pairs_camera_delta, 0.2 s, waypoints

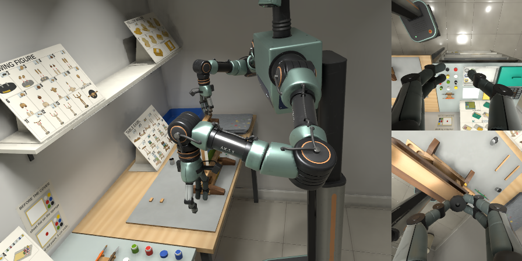R 64 -99 1657, 15 89 43, -38 -35 86, 22, tips 0 -19 145, 12 20 146, -12 19 146. L 6 204 925, 15 90 42, -34 44 -83, 41, tips 0 29 145, 12 -29 147, -12 -28 146. Base. Camera 992, -15 -89 -42

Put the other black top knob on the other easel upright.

R: position x=-1 y=+0 z=+0 rotation rx=+4.0 ry=+26.4 rz=+12.7 grip=-15 thumb thumb_x=+0 thumb_y=+13 thumb_z=-5 index index_x=+0 index_y=-10 index_z=-3 middle middle_x=+0 middle_y=-9 middle_z=-3 | L: position x=+0 y=+0 z=+0 grip=+1 thumb thumb_x=+0 thumb_y=+0 thumb_z=+0 index index_x=+0 index_y=+0 index_z=+0 middle middle_x=+0 middle_y=+0 middle_z=+0 | base forward=+0 left=+0 turn_left=+0.0
